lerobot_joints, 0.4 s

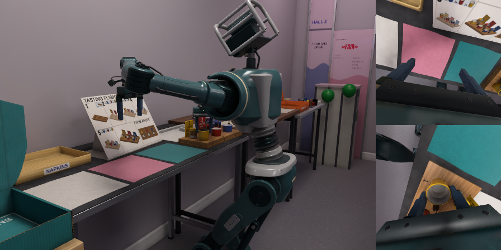R joints 101 44 -104 132 -88 80 -38, 316 -135 920, -1 0 -100, 82 58 0, 57. L joints 110 55 -96 101 -76 98 -133, 452 268 1044, 0 0 -100, 0 -100 0, 110. Torso joints 365. Base. Camera -446 1303 1263, 50 -84 -19, -86 -51 0
{"right_j1.pos": 100.5, "right_j2.pos": 43.9, "right_j3.pos": -103.7, "right_j4.pos": 132.2, "right_j5.pos": -88.3, "right_j6.pos": 80.1, "right_j7.pos": -38.0, "right_grip.pos": 52, "left_j1.pos": 110.5, "left_j2.pos": 54.7, "left_j3.pos": -96.4, "left_j4.pos": 101.0, "left_j5.pos": -76.4, "left_j6.pos": 97.9, "left_j7.pos": -133.4, "left_grip.pos": 100, "t1.pos": 364.6, "forward.pos": 0.0, "left.pos": 0.0, "turn_left.pos": 0.0}

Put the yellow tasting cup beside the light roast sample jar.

{"right_j1.pos": 100.2, "right_j2.pos": 43.9, "right_j3.pos": -104.0, "right_j4.pos": 132.3, "right_j5.pos": -88.8, "right_j6.pos": 79.9, "right_j7.pos": -37.9, "right_grip.pos": 49, "left_j1.pos": 110.5, "left_j2.pos": 54.7, "left_j3.pos": -96.4, "left_j4.pos": 101.0, "left_j5.pos": -76.4, "left_j6.pos": 97.9, "left_j7.pos": -133.4, "left_grip.pos": 100, "t1.pos": 364.7, "forward.pos": -0.2, "left.pos": 0.1, "turn_left.pos": 0.0}
